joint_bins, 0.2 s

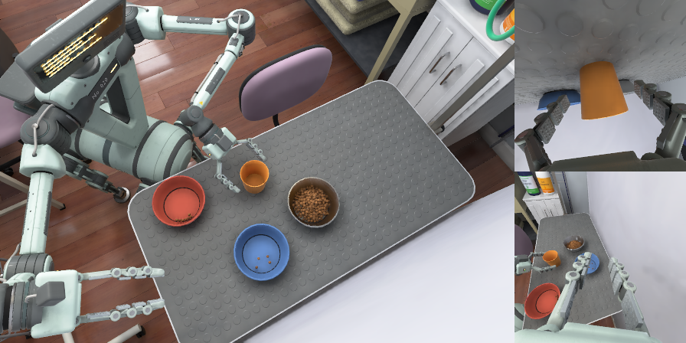R joints 84 62 -14 82 -91 101 -2, 568 -435 1204, 74 44 -51, 43 -89 -15, 36. L joints 91 22 -91 117 35 -81 -95, 599 -66 879, 80 -21 -56, 26 97 0, 115. Torso joints 260. Camera 734 -392 1779, -13 35 -93, 93 37 1

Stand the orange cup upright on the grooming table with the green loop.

128 128 128 128 128 128 128 79 136 131 136 142 139 115 130 254 128
